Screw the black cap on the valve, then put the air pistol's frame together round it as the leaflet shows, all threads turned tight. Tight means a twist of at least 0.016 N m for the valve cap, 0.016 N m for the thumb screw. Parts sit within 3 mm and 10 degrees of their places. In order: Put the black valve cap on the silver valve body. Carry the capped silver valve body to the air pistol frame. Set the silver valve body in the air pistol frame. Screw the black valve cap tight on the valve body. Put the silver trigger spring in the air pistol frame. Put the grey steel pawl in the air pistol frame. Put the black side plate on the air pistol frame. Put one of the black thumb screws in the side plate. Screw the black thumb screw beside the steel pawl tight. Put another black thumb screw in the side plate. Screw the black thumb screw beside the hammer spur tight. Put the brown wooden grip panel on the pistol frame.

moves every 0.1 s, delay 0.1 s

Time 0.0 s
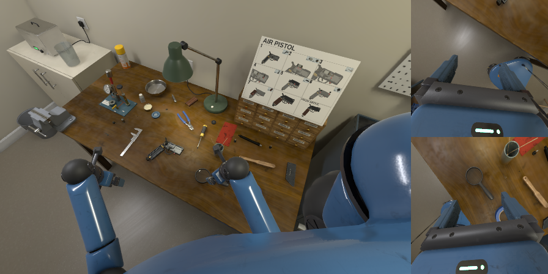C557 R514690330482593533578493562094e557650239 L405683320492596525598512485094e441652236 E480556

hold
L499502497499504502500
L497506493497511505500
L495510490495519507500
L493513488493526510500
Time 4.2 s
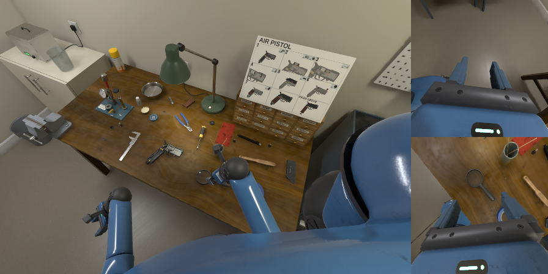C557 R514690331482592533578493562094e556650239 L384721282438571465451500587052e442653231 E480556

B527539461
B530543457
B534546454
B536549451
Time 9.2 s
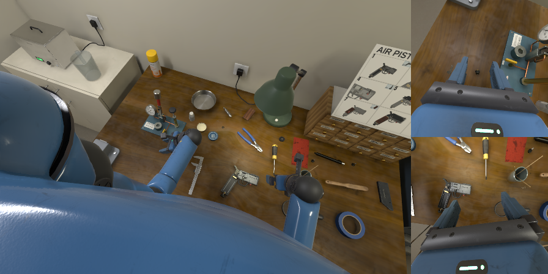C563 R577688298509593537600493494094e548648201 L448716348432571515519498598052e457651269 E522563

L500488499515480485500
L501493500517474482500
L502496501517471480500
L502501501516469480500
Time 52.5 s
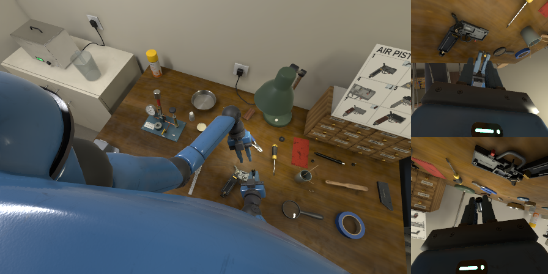C563 R558716312527553580409542503016e564647198 L545700324535579450593467514029e474646290 E522563

L483491507493465518500
L484491507493464516500
L484491507493463515500
L485492506493463514500
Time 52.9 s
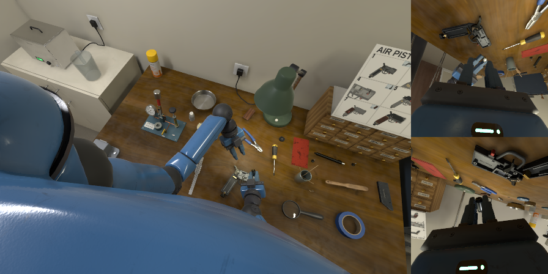C563 R558716312527553580409542503016e564647198 L537696327538585463577494564029e468648283 E522563

L485492506493463512500
R500494500500500501500 L486492506493462511500
R500484500500501501500 L487493506493462510500
R499479501498506507500 L487493506492462508500
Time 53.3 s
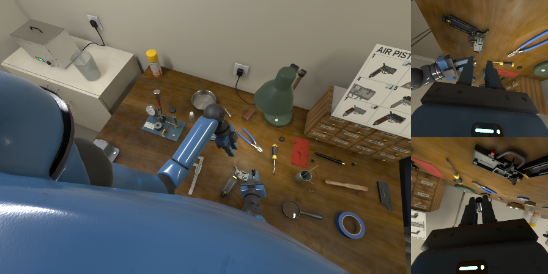C563 R558714312527553580409541503016e564646197 L531693330540589476528513595029e463650277 E522563

R497481502496514517500 L486493506492461507500
R495490503494520524500 L487492506492461506500
R491500505493525527500 L487493506492462504500
R491507506492528528500 L487493506492461503500
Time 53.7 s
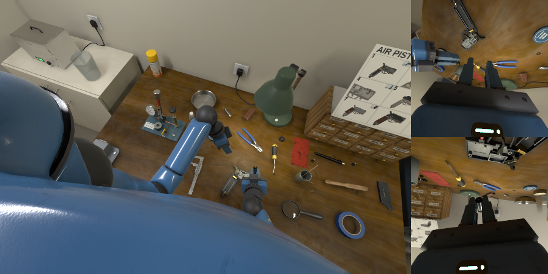C563 R557708313528566570404516524016e563647201 L525689333541591490469525592029e459651272 E522563

R492510505492530526500 L487493506492461502500
R493510504492532524500 L487493506492461500500
R494509504492533522500 L487493506492461499500
R495510503492534519500 L487493506492461498500
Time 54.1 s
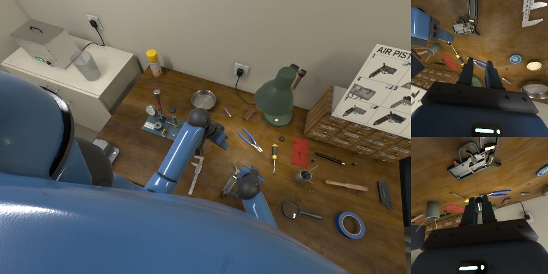C563 R553713315526584547426486566016e558650213 L519686335542591503423533554029e455651265 E522563

R495510503491535517500 L487493505492461496500
R495510503491537515500 L487492506492461495500
R495511503491538512500 L487493506492461494500
R496512503491537509500 L487493506492462492500
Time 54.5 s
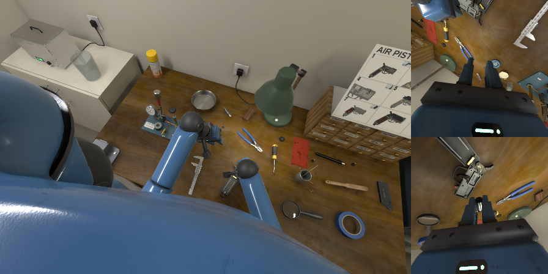C563 R551717316523595522477484596016e554651228 L513683338541590517409542498029e452651259 E522563

R496512502491536507500 L487492506493462491500
R496513501491532505500 L486492506493462490500
R497515501493526503500 L486492506493463488500
R498516501496517501500 L486492506493463486500
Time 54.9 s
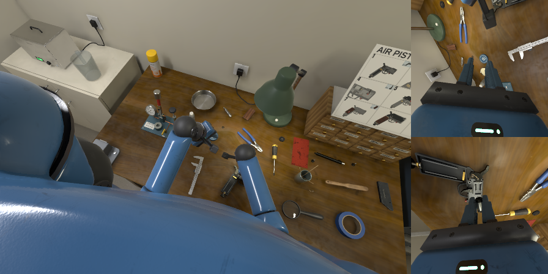C563 R549724317518598497529497596016e552649243 L507679341540586531434550445029e449650253 E522563

R500516500498507500500 L485492506493463486500
R500513500 L485491507493464485500
R500506500 L485491507494464483500
L483491507494464482500
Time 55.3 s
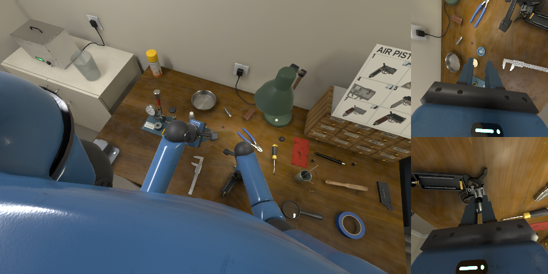C563 R549730318518598492539500592016e551648247 L501676344538582544486552415029e447649247 E522563

L482490507494466481500
L481489508495468481500
L481489509495471481500
L483491508496475483500
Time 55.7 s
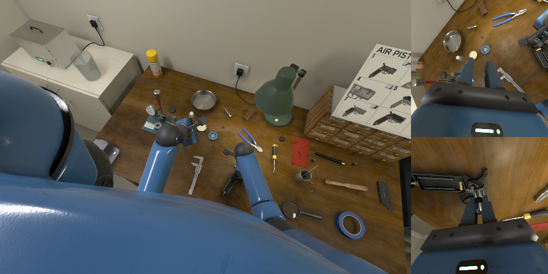C563 R549730318517598492539500592016e552648247 L492671348535575555543539419029e448647241 E522563

L485492507497480486500
L489493505498487491500
L495497502499494496500
hold
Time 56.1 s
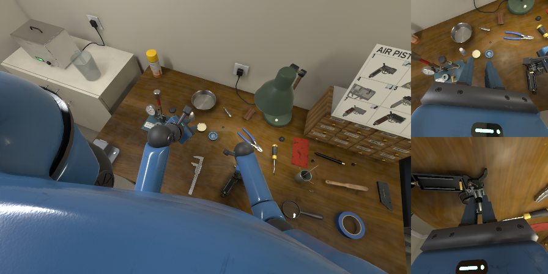C563 R549730318518598492539500592016e551648247 L487668350534572561569525432029e449647239 E522563

L500500500
hold
R500502500
R500505500
R501507500
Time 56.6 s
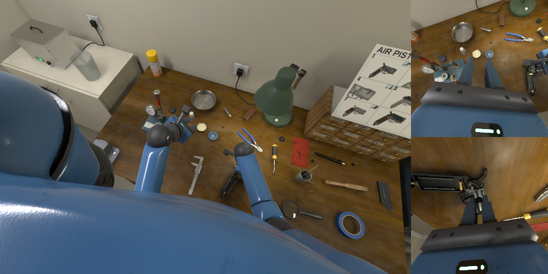C563 R549731318518598492539500592016e551648247 L487668350534572561569525432029e449647239 E522563

R501508500
R501509500
R500508500
R500506500
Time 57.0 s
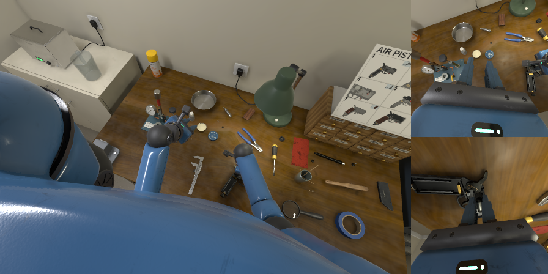C563 R549735318518598492539500592016e551648249 L487668350534572561569525432029e449647239 E522563

R500504500
hold
R499500500
R498500500
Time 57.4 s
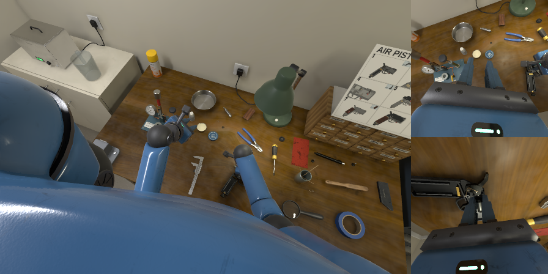C563 R549736318518598492539500592016e551648249 L487668350534572561569525432029e449647239 E522563

R498500501
hold
hold
hold
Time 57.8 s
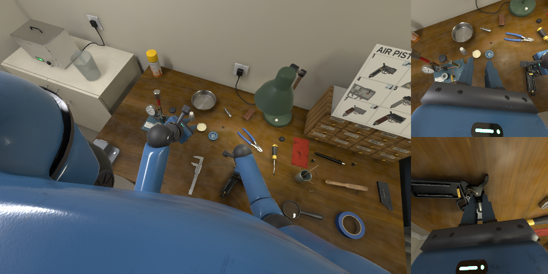C563 R549736318518598492539500592016e551647250 L487668350534572561569525432029e449647239 E522563

R500500500500500500510
R500500500500500500504
R500499500
R500498500
R500496499
R500492499
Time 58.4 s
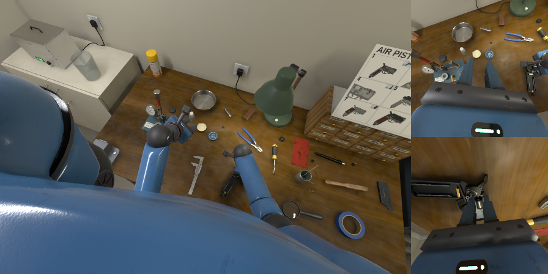C563 R549735318517598492539500592020e551648249 L487668350534572561569525432029e449647239 E522563

R500489500500500500527
R500488500
R500489499
R500491500
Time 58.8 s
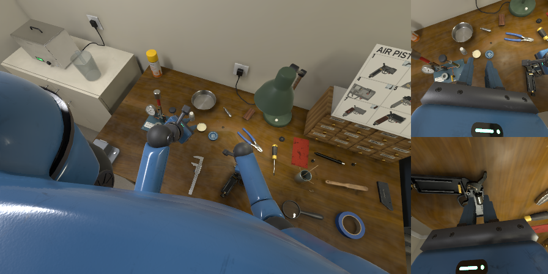C563 R549731318517598493538500592020e551648248 L487668350534572561569525432029e449647239 E522563

R500494500
R500497500
hold
hold
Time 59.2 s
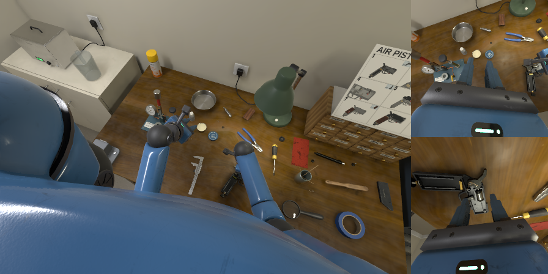C563 R549729318517598492539500592047e551648247 L487668350534572561569525432029e449647239 E522563

R501488499
R504476497501501501500
R513471487504503502500
R524471476506505504500
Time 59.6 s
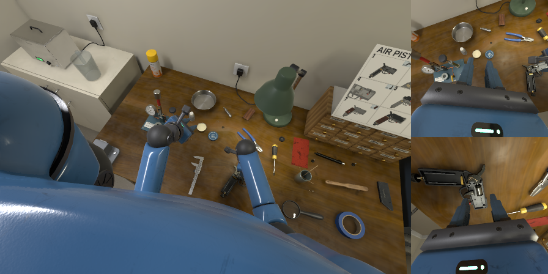C563 R551720315516599495540498591047e553650240 L487668350534572561569525432029e449647239 E522563

R535474471508509507500
R543476472511514511505
R548476480513518513500
R551475489514522514500
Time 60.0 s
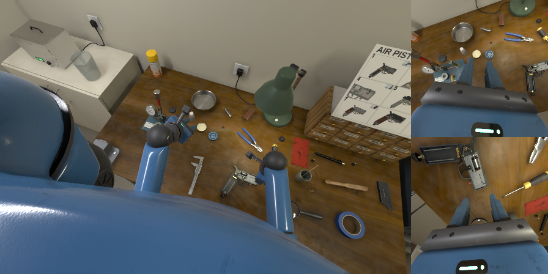C563 R566710305503600507555493583047e555651224 L487668351534571561569525432029e449647240 E522563

R553476496515523513500
R556479498516523510500
R558483496515524507500
R560487492514524506500
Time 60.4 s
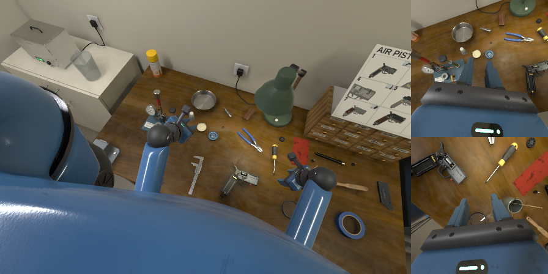C563 R593699302492594534584488553052e550651218 L487668350534572561569525432029e449647239 E522563

R561491489513523504500
R561496486512523503500
R561503485512525503500
R558510485513525503500
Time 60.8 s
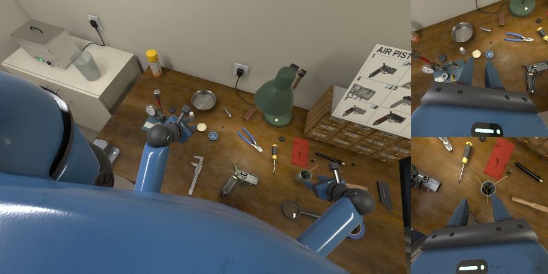C563 R619697297502585553598487518052e551651222 L487668350534572561569525432029e449647240 E522563

R551524490514525503500
R541537497514525504500
R523546504512521505500
R507550509509515505500
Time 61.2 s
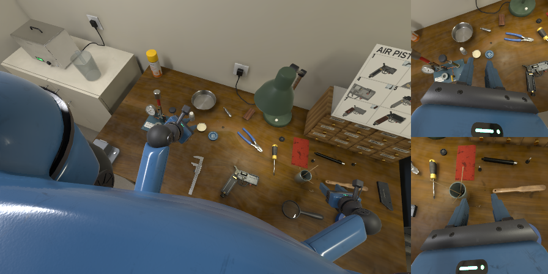C563 R636712295517573566598494481052e555651225 L487668350534572561569525432029e449647239 E522563

R498546508505510504500
R495539505502507503500
R496530502
R497521499500502500500
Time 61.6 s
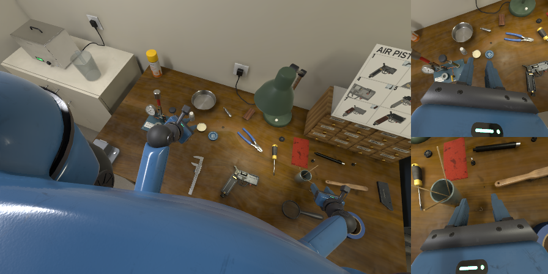C563 R635728298520571568596500471052e559651226 L487668350534572561569525432029e449647239 E522563

R499511499
hold
hold
hold
R500502500500504500465
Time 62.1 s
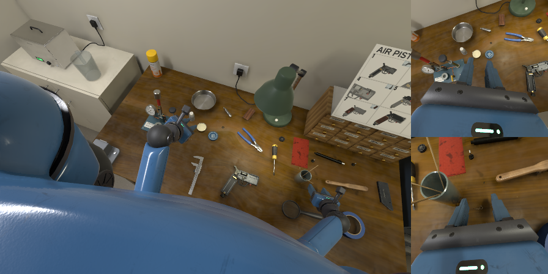C563 R635732298521571567595500470052e560651227 L487668350534572561569525432029e449647239 E522563

R500504500500508500500
R499505500500508500500
R500505499500507500500
R500506499500506500500
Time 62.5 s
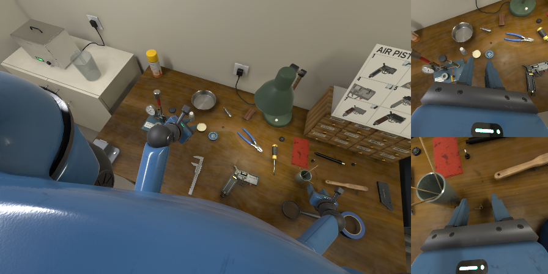C563 R635734298528571565592500461052e558651227 L487668350534572561569525432029e449647239 E522563

R501506500500505500500
R500505500500503500500
R500504500
R500502500500501500500
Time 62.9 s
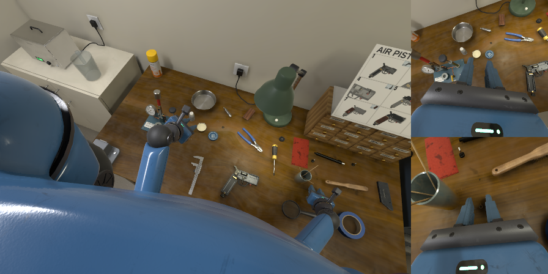C563 R635736298532571563589500455017e559651227 L487668350534572561569525432029e449647239 E522563

R500501500
hold
hold
R500500500500500500483
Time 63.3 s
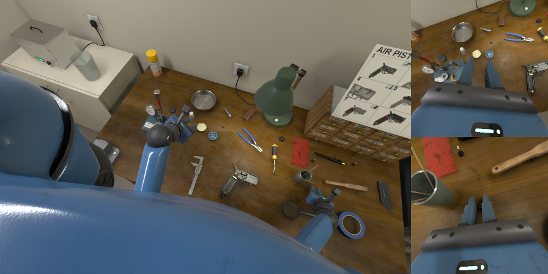C563 R635737298532571563589500454017e559651227 L487668350534572561569525432029e449647239 E522563

hold
hold
hold
hold
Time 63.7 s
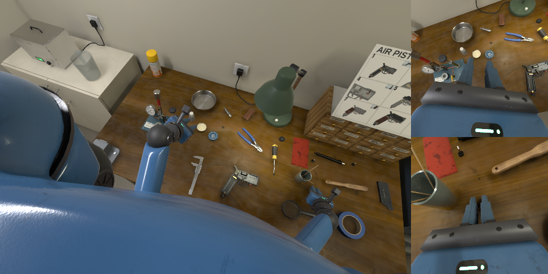C563 R635737298532571563589500454007e559651227 L487668350534572561569525432029e449647239 E522563

hold
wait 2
R501489497498497498500
R501480493494492495500
R502481483488486489500
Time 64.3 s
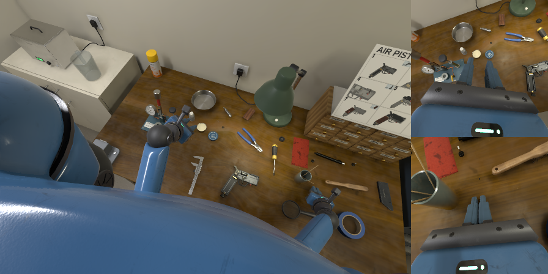C563 R635735297532571563590498456007e558651226 L487668350534572561569525432029e449647239 E522563

R503487474482480484500
R502494469478476483500
R501498469476474483500
R500500471475472484500
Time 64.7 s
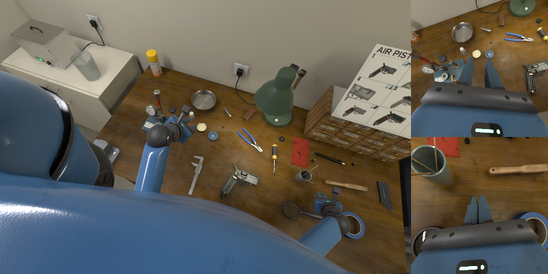C563 R636729285531581550594468493007e551651223 L487668350534572561569525432029e449647239 E522563

R499499474475471486500
R497498477476470488500
R495496481477468489500
R494492487478467490500
